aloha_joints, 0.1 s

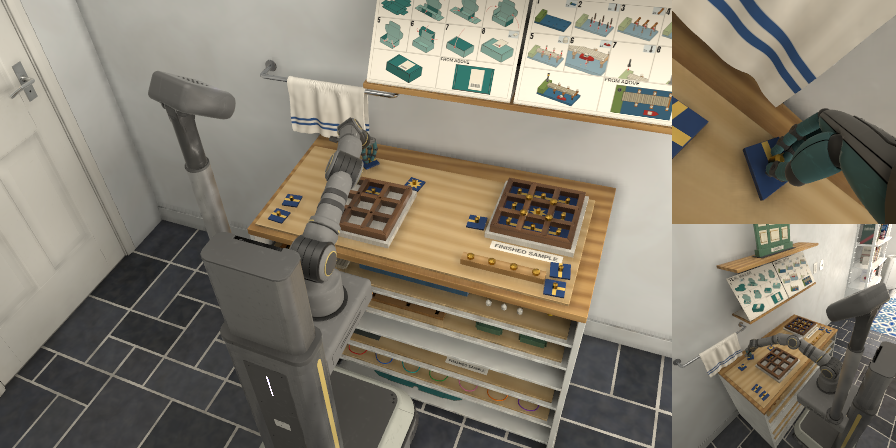R joints 0 64 31 54 -61 42 53, 689 132 33, -1 0 -100, 99 -15 -1, 7, tips 12 29 105, 18 49 105, 4 49 105. Torso joints 446. Base. Camera -837 -626 1341, 63 38 -68, 43 -90 -11
[0.007, 1.114, 0.548, 0.940, -1.062, 0.731, 0.931, 0.09, 0.012, 0.029, 0.105, 0.018, 0.049, 0.105, 0.004, 0.049, 0.105, 0.446, 0.000, 0.000, 0.000]

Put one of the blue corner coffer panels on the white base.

[0.060, 0.984, 0.600, 1.080, -1.078, 0.766, 0.976, 0.00, 0.013, 0.034, 0.104, 0.018, 0.046, 0.104, 0.004, 0.047, 0.105, 0.446, 0.000, 0.000, 0.000]
